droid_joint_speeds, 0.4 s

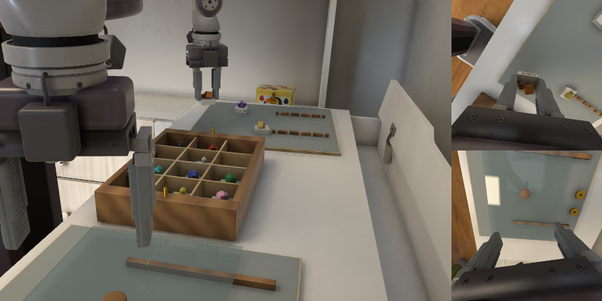R joints 46 45 18 95 0 21 28, 341 -480 172, 0 0 -100, 96 27 0, 94. L joints 18 12 79 93 9 -5 -87, 255 253 105, 0 1 -100, 87 49 1, 35. Torso joints 821. Base. Camera 519 -747 361, -19 91 -37, 98 22 2

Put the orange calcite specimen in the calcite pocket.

[0.00, -0.01, 0.06, -0.04, 0.00, -0.01, 0.00, 0.00, -1.30, 0.00, 0.05, -0.02, -0.12, -0.01, 2.40, 1.00, 0.007, 0.000, 0.000, 0.000]
